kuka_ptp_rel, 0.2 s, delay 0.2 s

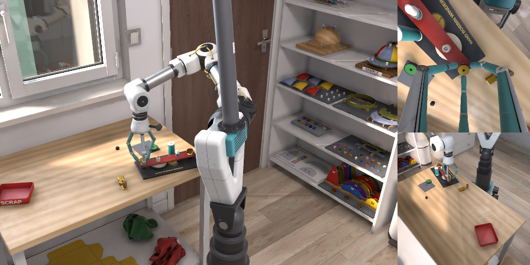R joints 120 52 -122 111 -82 73 166, 476 -196 838, 0 0 -100, 36 93 0, 36, tips 0 -24 199, 21 13 200, -21 12 200. Torso joints 258. Base. Camera -387 1154 1854, 36 -80 -49, -91 -41 1

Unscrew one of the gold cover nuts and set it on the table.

PTP_REL {A1 -0.15, A2 0.01, A3 0.01, A4 0.08, A5 -0.07, A6 -0.09, A7 -0.25}
GRIP(27.3)
SET_thumb({thumb_x 0.0, thumb_y 4.1, thumb_z 0.0})
SET_index({index_x -4.3, index_y -2.9, index_z 0.1})
SET_middle({middle_x 5.1, middle_y -2.8, middle_z 0.0})
